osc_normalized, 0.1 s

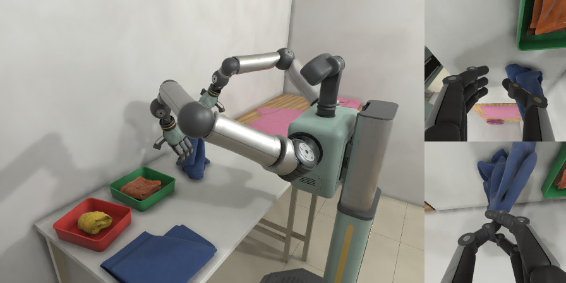R 647 -44 283, 49 -2 -87, 4 100 0, 0, tips 0 2 142, 23 -8 141, 0 17 150, -23 -12 140. L 533 241 225, -6 -37 -93, 98 -18 0, 25, tips 0 22 145, 23 -20 146, 0 -21 146, -23 -20 146. Base. Camera -181 1050 764, 52 -75 -41, -82 -57 0

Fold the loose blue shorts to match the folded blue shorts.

[-0.028, -0.020, 0.053, 0.007, -0.013, 0.019, 1.00, 0.000, 0.000, 0.000, 0.000, 0.000, 0.000, 0.000, 0.000, 0.000, 0.000, 0.000, 0.000, 0.000, 0.000, 0.000, 0.000, 0.000, 0.000, 0.61, 0.000, 0.000, 0.000, 0.000, 0.000, 0.000, 0.000, 0.000, 0.000, 0.000, 0.000, 0.000, 0.000, 0.000, 0.000]
